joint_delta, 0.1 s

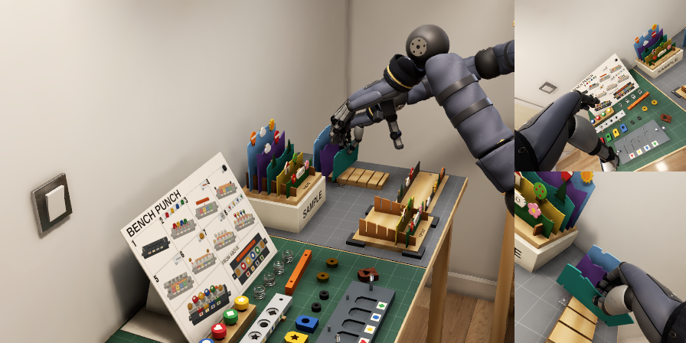R joints 59 37 -79 81 26 -47 60, 672 -183 106, 17 1 -99, 98 7 17, 0, tips 15 39 124, 21 54 125, 4 52 125, -12 50 121, -27 51 109. L joints 3 73 39 118 79 -100 17, 404 459 431, 0 0 -100, -100 0 0, 96, tips 15 12 123, 21 -106 124, 4 -106 125, -13 -107 122, -28 -104 102. Torso joints 811. Base. Camera 50 1599 929, 42 -80 -43, -89 -45 -4

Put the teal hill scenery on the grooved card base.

R502502491589480428542500t501511496i500495498m500497498r500499500l500500500 L499499500499499501499500 B500500500
